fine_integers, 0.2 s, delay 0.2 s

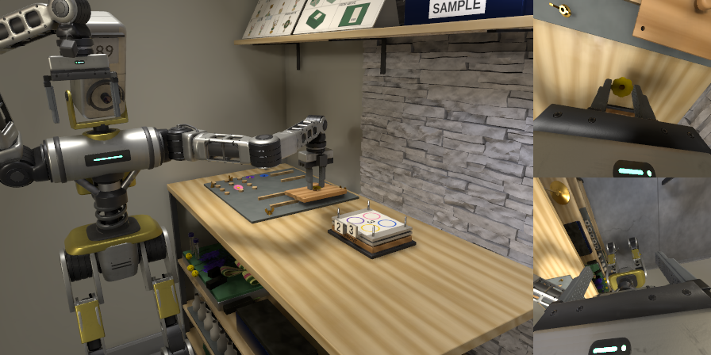R 337 -52 452, 0 0 -100, 0 -100 0, 110. L 164 644 118, -1 0 -100, -1 100 0, 37. Base. Camera 1311 -124 571, -85 43 -29, 46 89 -4
33721,-5194,45156,31416,-7,12,11000,16410,64436,11758,92,-31350,-8,3673,0,0,0

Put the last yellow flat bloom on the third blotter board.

33715,-5188,45159,31422,-9,5,11000,29191,64904,11955,-1936,-31323,70,3515,0,3,1
